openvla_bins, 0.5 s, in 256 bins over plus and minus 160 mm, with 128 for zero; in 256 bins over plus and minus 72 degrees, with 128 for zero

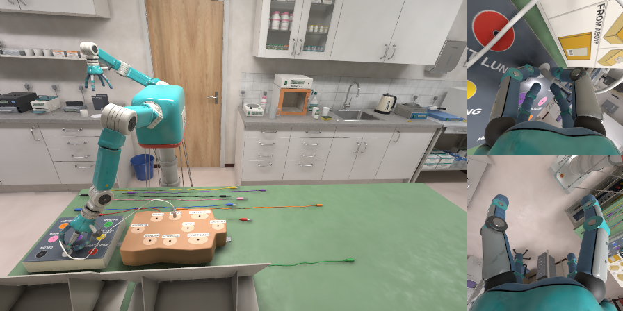R -845 -430 1350, -4 88 47, 12 47 -88, 126, tips 0 -73 123, 72 0 123, 0 72 123, -72 0 123. L -599 331 792, -50 86 -4, 30 13 -95, 27, tips 0 21 123, 20 0 123, 0 -19 123, -21 0 123. Base. Camera 1625, 5 -88 -47

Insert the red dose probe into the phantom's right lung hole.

128 128 128 128 128 128 255 128 128 128 128 128 128 128 128 128 128 128 128 154 73 115 129 128 128 53 128 128 128 128 128 128 128 128 128 128 128 128 128 128 128
